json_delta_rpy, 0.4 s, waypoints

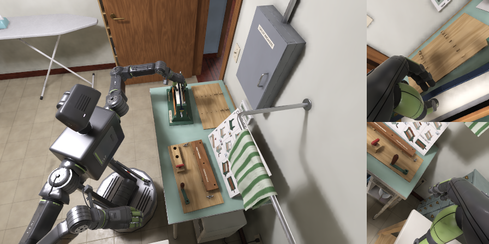R 339 -257 292, 1 0 -100, 82 57 1, 96, tips 15 -12 123, 21 106 124, 4 106 125, -13 107 122, -28 104 102. L 259 595 178, 4 6 -100, -88 -47 -6, 20, tips 15 -29 124, 24 -65 125, 6 -65 125, -10 -41 63, -22 -40 58. Base. Camera 595 -357 1212, -17 56 -81, 94 34 3

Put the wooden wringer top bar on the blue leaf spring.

{"right": {"position": {"x": -0.1, "y": 0.2, "z": -0.2}, "rotation": {"roll": 0.0, "pitch": 0.2, "yaw": -0.8}}, "left": {"position": {"x": 19.5, "y": -24.9, "z": 40.0}, "grip": 0.84, "thumb": {"thumb_x": -0.1, "thumb_y": 30.1, "thumb_z": 0.0}, "index": {"index_x": 0.1, "index_y": -30.3, "index_z": 0.2}, "middle": {"middle_x": 0.0, "middle_y": -30.3, "middle_z": 0.2}, "ring": {"ring_x": 0.0, "ring_y": 1.1, "ring_z": 2.1}, "little": {"little_x": 0.6, "little_y": 1.1, "little_z": 1.7}}, "base": {"forward": 0.0, "left": -0.1, "turn_left": 0.0}}
